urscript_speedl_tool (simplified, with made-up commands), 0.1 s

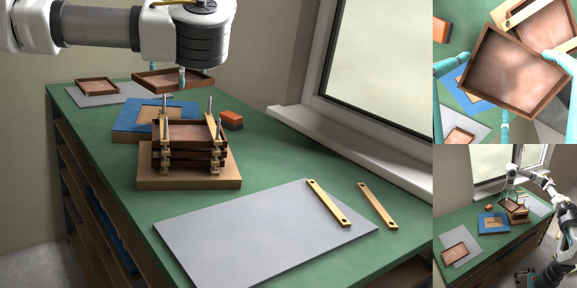R -75 274 965, 1 100 1, -79 1 -61, 144, tips 0 -73 201, 69 40 200, -70 41 200. Base. Camera 1290, 4 44 90, 100 -8 0

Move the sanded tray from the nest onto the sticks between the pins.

speedl(in_tool([0.192, 0.016, -0.002, 0.01, 0.02, 0.77]), a=5)
rq_move(68)
set_thumb([0.000, 0.000, 0.000])
set_index([0.000, 0.000, 0.000])
set_middle([0.000, 0.000, 0.000])
set_base([0.000, 0.000, 0.00])
